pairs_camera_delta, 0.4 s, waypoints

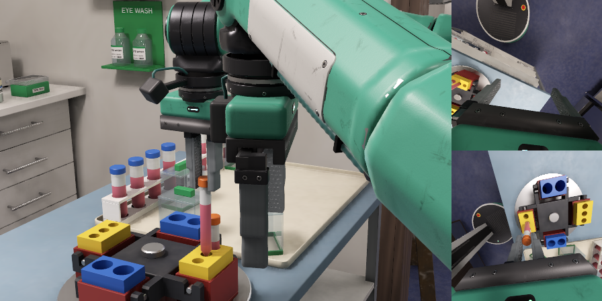R -29 42 875, 2 96 29, -88 -12 47, 18. L 35 65 560, 2 96 28, -20 28 -94, 110. Base. Camera 1354, -2 -96 -28

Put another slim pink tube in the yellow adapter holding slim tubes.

R: position x=+0 y=+35 z=+11 rotation rx=-0.1 ry=+0.0 rz=+0.0 grip=-18 | L: position x=+0 y=+0 z=+0 | base forward=+0 left=+0 turn_left=+0.0
